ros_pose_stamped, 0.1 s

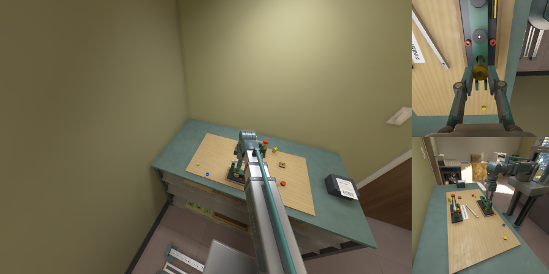R 568 194 147, 0 0 -100, -100 -1 0, 25. Base. Camera 32 201 844, 68 27 -69, 37 -93 0
pose: {position: {x: 0.5677, y: 0.1937, z: 0.1474}, orientation: {x: -0.710, y: 0.704, z: -0.001, w: 0.000}}
gripper: {position: 0.0250}
base: {forward: 0.0000, left: 0.0000, turn_left: 0.000}

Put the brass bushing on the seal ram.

pose: {position: {x: 0.5677, y: 0.1937, z: 0.1414}, orientation: {x: -0.710, y: 0.704, z: -0.001, w: 0.000}}
gripper: {position: 0.0004}
base: {forward: 0.0000, left: 0.0001, turn_left: 0.000}
